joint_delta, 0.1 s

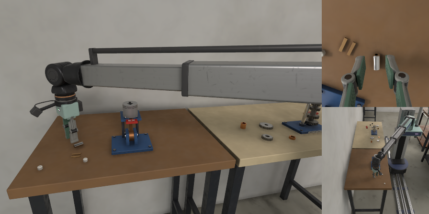R joints 32 87 275 279 0 -87 115, 906 -543 52, 0 0 -100, 54 -84 0, 31. Torso joints 699. Camera 741 123 399, -22 -91 -35, -97 23 3

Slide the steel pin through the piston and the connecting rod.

R500499500500500501502500
